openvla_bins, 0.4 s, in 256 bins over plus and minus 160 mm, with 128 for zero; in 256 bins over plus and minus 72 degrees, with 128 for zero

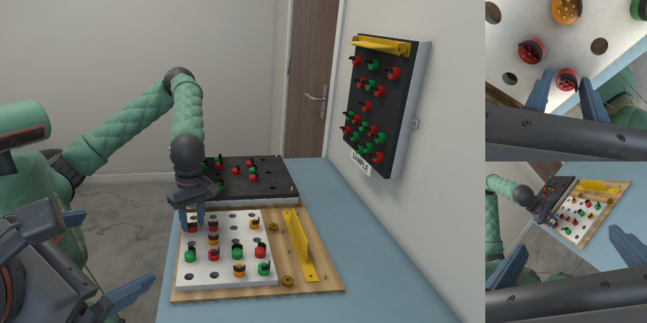R -157 102 381, 34 2 94, 78 55 -29, 110. L -134 166 883, 0 91 41, -81 24 -53, 37. Base. Camera 561, 1 -91 -41

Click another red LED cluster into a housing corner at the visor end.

128 128 128 128 128 128 255 128 131 130 128 128 128 33 128 128 128
